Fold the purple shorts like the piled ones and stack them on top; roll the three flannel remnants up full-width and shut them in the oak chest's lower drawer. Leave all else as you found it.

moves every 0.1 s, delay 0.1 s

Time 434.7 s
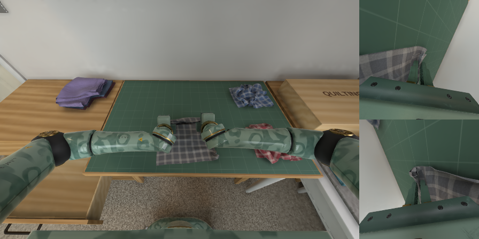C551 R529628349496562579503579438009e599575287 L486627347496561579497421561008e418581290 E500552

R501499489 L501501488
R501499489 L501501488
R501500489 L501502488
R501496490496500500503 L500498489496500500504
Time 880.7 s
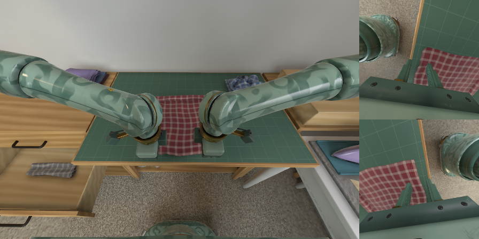C551 R523605298500600509500509400038e593531300 L482605298500600510501490600038e414529302 E500552

L499500487
R500500498 L500500498
hold
hold
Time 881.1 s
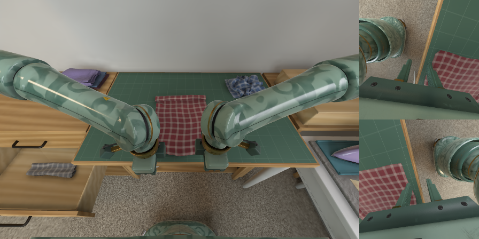C551 R523605290500600505500505400038e592530300 L482605290500600506501494600038e414529302 E500552

hold
hold
hold
R499499499
hold
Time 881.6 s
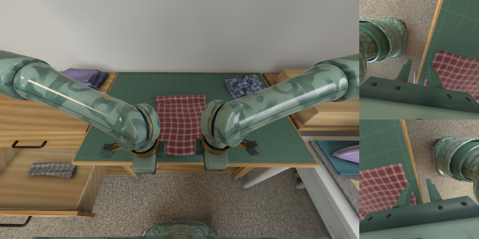C551 R523605290500600505500505400038e592530300 L482605290500600505501495600038e414529302 E500552

hold
R500500500
B501500500
B505500500
B511499500
B516498501
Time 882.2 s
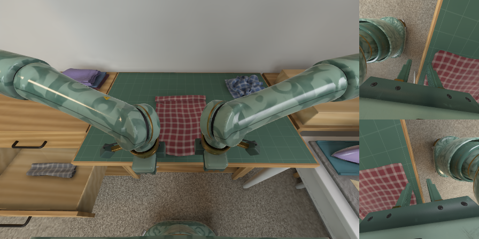C551 R523605291500600505500505400038e592530301 L482605290500600506501494600038e414529302 E500552

B519498501
B521498501
B522498500
B520498501
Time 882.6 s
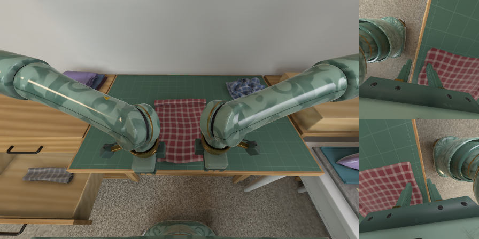C551 R523605290500600505500505400038e592530300 L482605290500600505501495600038e414529302 E500552

B517498501
B513498500
B508499500
hold
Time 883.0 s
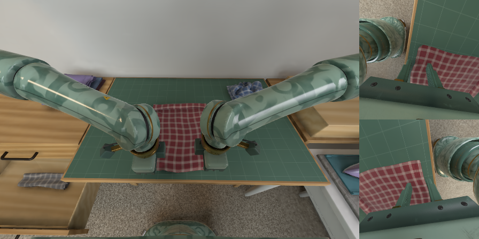C551 R523605290500600505500505400038e592530300 L482605290500600505501495600038e414529302 E500552

hold
hold
hold
hold
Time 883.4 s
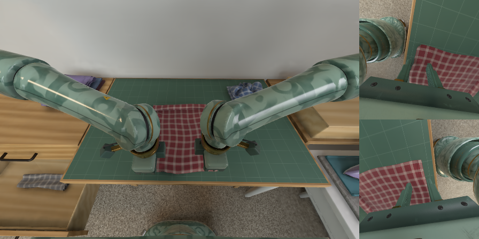C551 R523605290500600505500505400038e592530301 L482605290500600506501494600038e414529302 E500552

R500507499499500500500 L500507500499500500500
R501514498498500500500 L500514500498500500500
R501518499498500500500 L500517500497500500500
R502518500498500500500 L501517500
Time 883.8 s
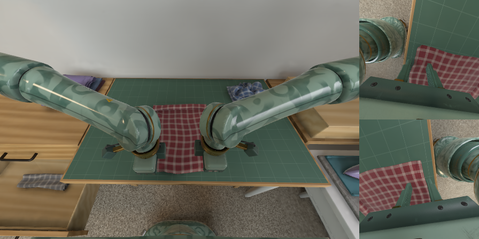C551 R523608290500600504500504400038e592533301 L482608290500600504500496600038e414531302 E500552

R501517499498500500500 L501517500498500500500
R501517498498500500500 L500517500498500500500
R501518499 L500517500
R501518499 L500515500
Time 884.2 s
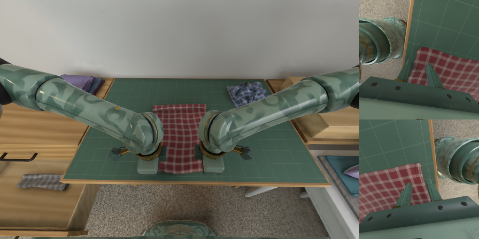C551 R524615290500600501500501400038e592539301 L482616290500600500501500600038e415537303 E500552

R500512499 L500509500
L500503500500500500500
hold
hold
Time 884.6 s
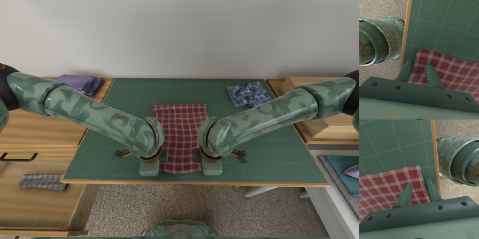C551 R524620290500600501500501400038e592543301 L482620291500600500501500600038e415540303 E500552

hold
R500502500
hold
hold
R500502500499500500494 L500501499499500500494
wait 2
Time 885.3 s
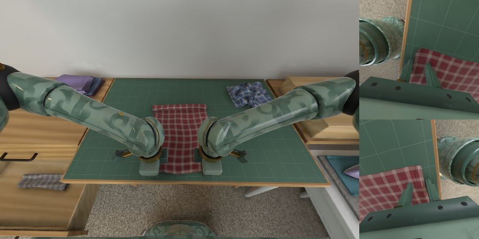C551 R524620290500600501500501400032e592543301 L482620291500600500501500600032e415540303 E500552

hold
R500502499499500500490 L500501499500500500490
R500502499499500500490 L500501499500500500490
hold
